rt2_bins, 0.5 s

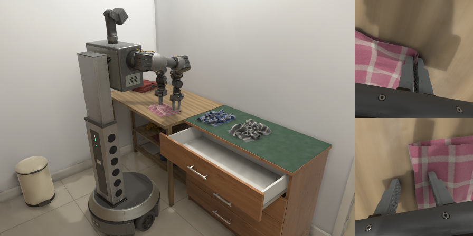R 538 -86 798, -7 0 -100, -100 5 7, 48. L 539 97 794, -11 0 -99, 99 -5 -11, 4. Base. Camera -1018 -1521 1670, 67 61 -41, 67 -74 -2

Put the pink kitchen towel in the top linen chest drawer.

0 128 128 126 128 130 128 144 128 128 128 128 128 128 255 128 128 128
